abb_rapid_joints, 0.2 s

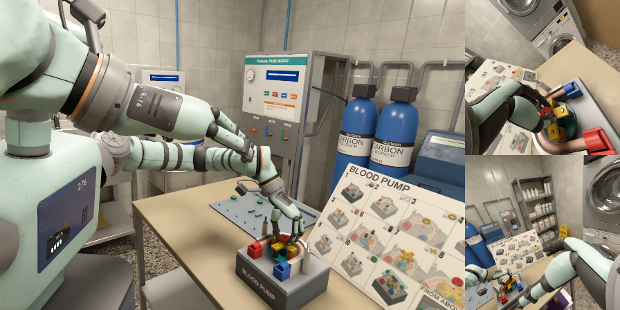R joints 79 98 -15 134 -102 78 -89, 374 -157 437, 22 80 -56, 96 -29 -4, 81, tips 13 -10 103, 18 89 104, 3 90 105. L joints 68 54 -44 106 89 -86 53, 549 126 133, 0 0 -100, -84 54 0, 14, tips 19 -26 104, 20 -52 105, 4 -53 105. Torso joints 227. Base. Camera 402 -474 516, 1 96 -28, 100 0 5
T_ROB_R: MoveAbsJ [79.4,97.6,-14.5,134.0,-101.5,77.6,-89.2], vmax, fine, tool0;
T_ROB_R: g_MoveTo 80.6;
T_ROB_R: Set_thumb [12.6,-10.3,103.3];
T_ROB_R: Set_index [17.8,89.0,104.3];
T_ROB_R: Set_middle [3.4,89.6,105.3];
T_ROB_L: MoveAbsJ [67.6,54.1,-44.3,105.7,88.9,-85.8,52.9], vmax, fine, tool0;
T_ROB_L: g_MoveTo 13.9;
T_ROB_L: Set_thumb [18.9,-26.1,103.6];
T_ROB_L: Set_index [20.3,-52.4,105.2];
T_ROB_L: Set_middle [3.8,-52.8,105.4];
Set_torso [226.6];
Set_base [0.0,0.0,0.0];

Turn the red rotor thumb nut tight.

T_ROB_R: MoveAbsJ [79.6,97.5,-14.7,134.1,-101.7,77.8,-89.2], vmax, fine, tool0;
T_ROB_L: MoveAbsJ [67.6,54.0,-44.3,105.5,89.0,-85.8,52.7], vmax, fine, tool0;
T_ROB_L: g_MoveTo 0.2;
T_ROB_L: Set_thumb [13.8,-38.1,99.6];
T_ROB_L: Set_index [19.3,-46.2,103.1];
T_ROB_L: Set_middle [4.8,-45.9,102.3];
Set_base [0.0,0.2,0.0];
